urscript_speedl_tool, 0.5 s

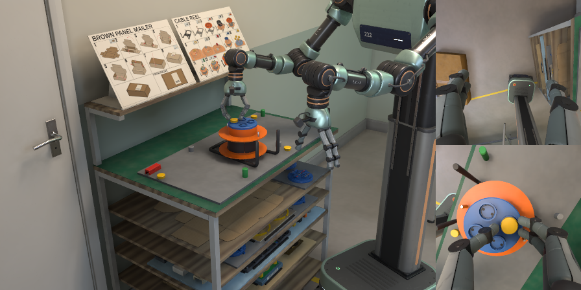R 44 671 1836, -5 99 -16, -99 -2 17, 32, tips 0 -24 145, 12 24 146, -12 24 147. L 260 584 1256, 0 100 0, -52 0 85, 126, tips 0 75 145, 12 -74 147, -12 -74 147. Base. Camera 853, -1 40 92, 100 4 0

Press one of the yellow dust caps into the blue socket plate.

speedl(in_tool([0.004, -0.002, -0.008, 0.02, -0.16, 0.00]), a=5) # right
rq_move(224) # right
set_thumb([0.000, 0.016, 0.000]) # right
set_index([0.000, -0.019, 0.000]) # right
set_middle([0.000, -0.019, 0.000]) # right
speedl(in_tool([0.000, 0.000, 0.000, 0.00, 0.00, 0.00]), a=5) # left
rq_move(0) # left
set_thumb([0.000, 0.000, 0.000]) # left
set_index([0.000, 0.000, 0.000]) # left
set_middle([0.000, 0.000, 0.000]) # left
set_base([0.000, 0.000, 0.000])
